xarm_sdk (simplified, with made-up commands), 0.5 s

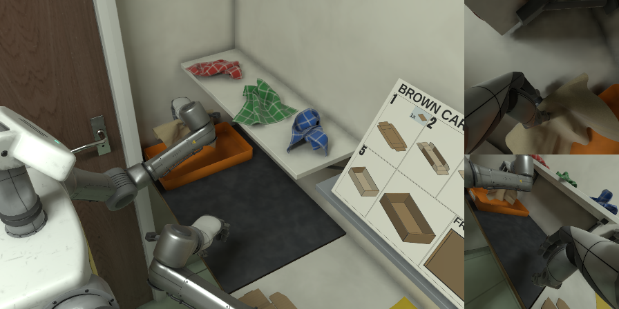R 436 83 151, 21 12 -97, 85 47 24, 41, tips 14 22 135, 25 79 135, 6 79 135, -11 80 131. L 632 643 151, 5 42 -91, -12 -90 -42, 1, tips 16 -35 135, 24 -52 135, 8 -52 136, -11 -58 131. Base. Camera 96 -624 1108, 39 67 -64, 86 -51 -1
right.set_servo_cartesian([436.4, 82.9, 151.2, 166.0, -0.1, 119.2])
right.set_gripper_position(337)
right.move_thumb(13.8, 21.9, 134.5)
right.move_index(24.8, 79.0, 135.4)
right.move_middle(6.3, 79.2, 135.1)
right.move_ring(-11.3, 79.6, 131.4)
left.set_servo_cartesian([631.6, 643.1, 151.0, -155.1, 0.3, -7.3])
left.set_gripper_position(4)
left.move_thumb(16.0, -35.3, 134.6)
left.move_index(24.3, -51.9, 135.0)
left.move_middle(7.5, -52.3, 136.0)
left.move_ring(-11.4, -58.2, 130.5)
base.move(0.0, 0.0, 0.0)

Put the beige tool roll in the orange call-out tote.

right.set_servo_cartesian([436.3, 82.7, 151.3, 166.0, -0.1, 119.2])
right.set_gripper_position(333)
right.move_thumb(13.8, 21.8, 134.1)
right.move_index(25.1, 78.9, 135.5)
right.move_middle(6.3, 79.3, 135.1)
right.move_ring(-11.3, 79.8, 131.5)
left.set_servo_cartesian([631.5, 642.9, 151.4, -155.1, 0.3, -7.3])
left.set_gripper_position(0)
left.move_thumb(19.6, -67.1, 121.3)
left.move_index(20.3, -35.8, 127.5)
left.move_middle(6.0, -43.1, 130.4)
left.move_ring(-11.4, -56.2, 129.8)
base.move(0.0, -0.2, 0.0)
